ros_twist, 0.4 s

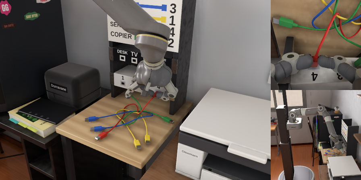R 664 -344 81, 45 19 -87, -18 98 11, 7, tips 0 -17 158, 30 94 177, 0 13 161, -30 95 176. Camera -58 -725 495, 76 49 -44, 54 -84 0

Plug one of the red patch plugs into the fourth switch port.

twist: {linear: {x: 0.005, y: 0.000, z: 0.002}, angular: {x: 0.00, y: 0.00, z: 0.00}}
gripper: {position: 0.000}
thumb: {thumb_x: 0.000, thumb_y: 0.000, thumb_z: 0.000}
index: {index_x: 0.000, index_y: 0.000, index_z: 0.000}
middle: {middle_x: 0.000, middle_y: 0.000, middle_z: 0.000}
ring: {ring_x: 0.000, ring_y: 0.000, ring_z: 0.000}
